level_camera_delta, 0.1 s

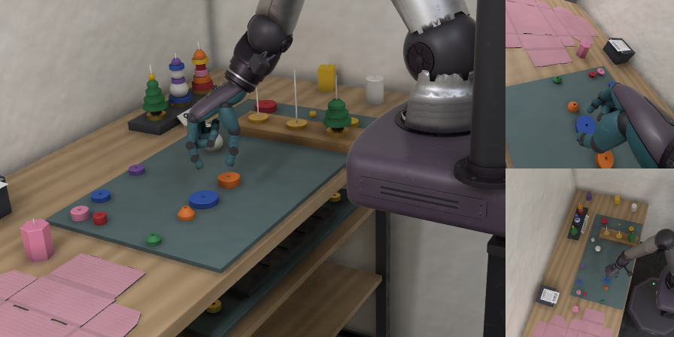R -104 561 1282, 1 99 -17, -100 0 -7, 22, tips 15 21 125, 15 73 126, 6 43 75, -10 40 67, -22 39 60. Base. Camera 1504, -3 41 91, 100 7 0

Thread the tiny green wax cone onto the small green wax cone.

R459518452500498500501t500500500i500500500m500500500r500500500l500500500 B500500500
